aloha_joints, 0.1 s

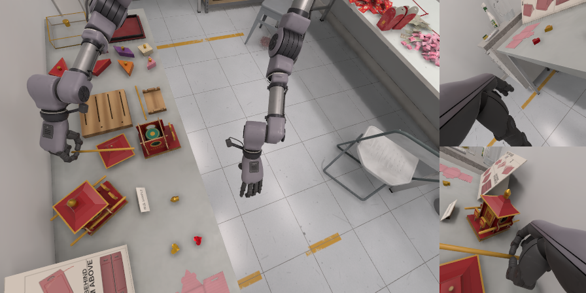R joints 7 42 74 41 -47 10, 502 -591 901, 5 9 -99, 95 -32 2, 0, tips 15 35 108, 21 51 109, 5 45 63, -12 43 55, -27 39 54. L joints 30 -16 45 155 41 -162, 609 -14 814, 0 0 -100, -100 0 0, 96, tips 15 12 123, 26 -105 124, 5 -106 125, -16 -106 122, -40 -102 103. Torso joints 568. Base. Camera 806 -202 1570, -41 13 -90, 10 99 10
[0.532, -0.283, 0.780, 2.700, 0.709, -2.831, 1.00, 0.015, 0.012, 0.123, 0.026, -0.105, 0.124, 0.005, -0.106, 0.125, -0.016, -0.106, 0.122, -0.040, -0.102, 0.103, 0.131, 0.726, 1.289, 0.712, -0.821, 0.181, 0.00, 0.015, 0.035, 0.108, 0.021, 0.051, 0.109, 0.005, 0.045, 0.063, -0.012, 0.043, 0.055, -0.027, 0.039, 0.054, 0.568, 0.000, 0.000, 0.000]

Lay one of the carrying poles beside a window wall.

[0.533, -0.283, 0.777, 2.702, 0.709, -2.831, 1.00, 0.015, 0.012, 0.123, 0.026, -0.105, 0.124, 0.005, -0.106, 0.125, -0.016, -0.106, 0.122, -0.040, -0.102, 0.103, 0.301, 0.624, 1.055, 0.785, -0.840, -0.146, 0.00, 0.017, 0.041, 0.105, 0.021, 0.045, 0.105, 0.005, 0.045, 0.063, -0.012, 0.043, 0.055, -0.028, 0.038, 0.054, 0.568, 0.000, 0.000, 0.000]
